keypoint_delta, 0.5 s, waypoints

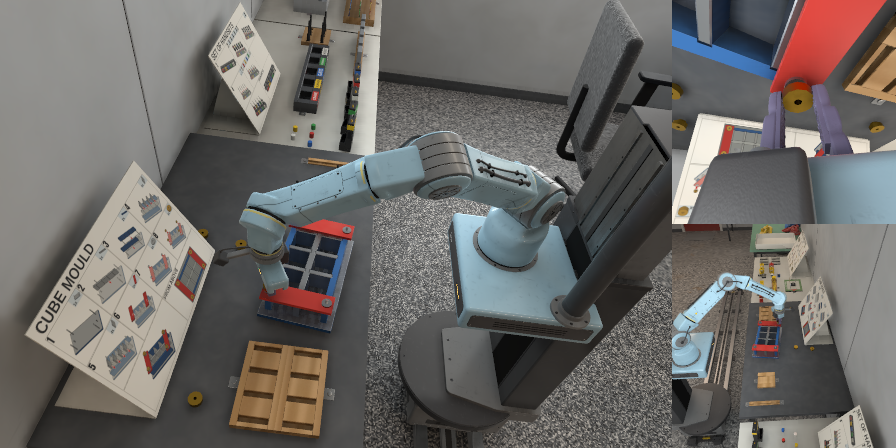R -69 833 632, 0 100 0, 39 0 -92, 25. Base. Camera 928, 7 71 70, 100 -10 0

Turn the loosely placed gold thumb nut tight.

R506499500518500480479500522 B500500500
